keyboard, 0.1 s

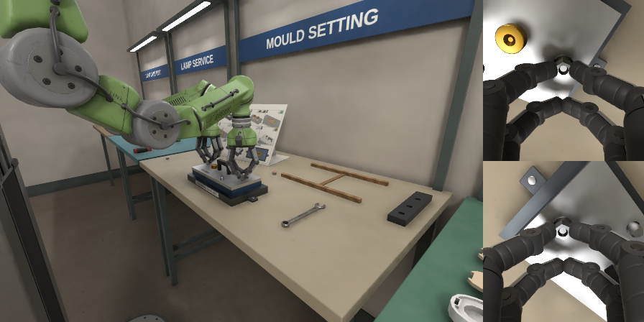R -3 251 705, 0 100 0, -100 0 9, 8, tips 18 -12 146, 18 12 146, -18 6 144, -18 -6 144. L -134 250 881, 0 100 0, -90 0 44, 8, tips 19 11 145, 18 -12 145, -18 -6 143, -18 5 143. Base. Camera 325, -1 29 96, 100 3 0

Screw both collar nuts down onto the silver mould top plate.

R> d3 s2 e13 x8 middle 0 1 0 L> d3 s3 e12 x8 thumb 0 1 1 index 0 -1 1 middle 0 -1 1 ring 0 1 1
